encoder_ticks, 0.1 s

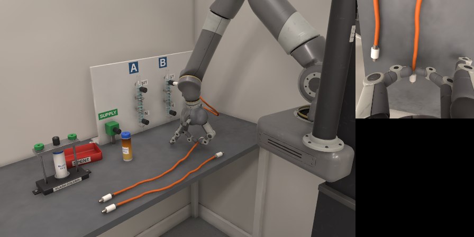R joints -13 39 10 117 -44 34 13, 512 129 32, 6 -17 -98, 86 52 -4, 3, tips 0 -17 158, 30 112 168, 0 10 162, -30 112 167. Torso joints 783. Base. Camera -454 780 581, 81 -47 -35, -50 -86 -2
1896,2493,2161,3379,1545,2439,2193,3,0,-17,158,30,112,168,0,10,162,-30,112,167,783,0,0,2048

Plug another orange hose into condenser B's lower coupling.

1937,2523,2203,3304,1515,2534,1994,0,0,-12,156,30,119,162,0,1,157,-30,116,165,783,0,0,2048
